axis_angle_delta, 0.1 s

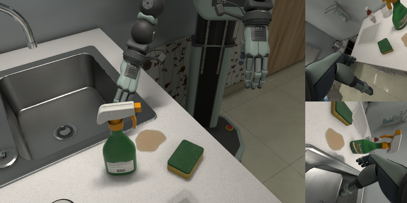R 543 -368 266, -4 -45 -89, 100 4 -7, 81, tips 13 -10 103, 18 89 104, 3 90 105, -11 90 102. L 561 -42 382, 0 0 -100, -100 0 0, 81, tips 13 10 103, 18 -89 104, 3 -89 105, -11 -90 102. Camera 1139 -255 788, -75 -3 -66, -4 100 0

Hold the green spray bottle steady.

right position: 1.3 1.8 0.9; rotation: -0.73 -0.64 0.22 3.6
left position: 0.0 0.0 0.0
